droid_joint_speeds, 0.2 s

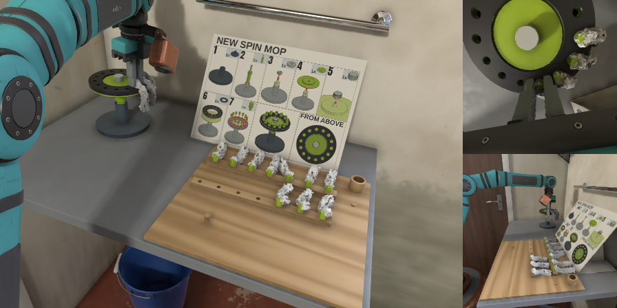R joints -11 20 72 4 86 116, 847 174 159, 1 7 -100, 97 -25 0, 13. Camera 53 -305 545, 80 20 -56, 28 -96 7

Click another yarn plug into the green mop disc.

[0.01, 0.10, -0.15, -0.01, 0.11, -0.67, 1.00]
